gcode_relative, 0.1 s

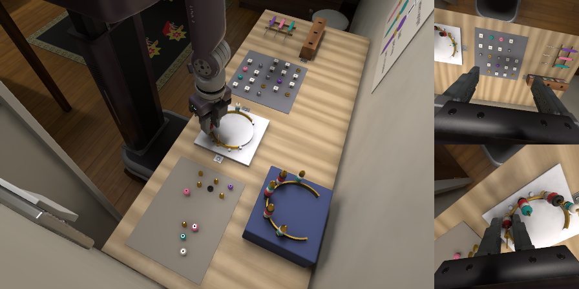R 326 -189 835, 0 0 -100, 39 92 0, 24. L 345 137 1062, 0 0 -100, 0 100 0, 94. Base. Camera 518 -566 1398, -22 49 -84, 90 44 3

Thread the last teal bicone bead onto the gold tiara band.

T1 G91 G1 X-0.3 Y0.3 Z8.2
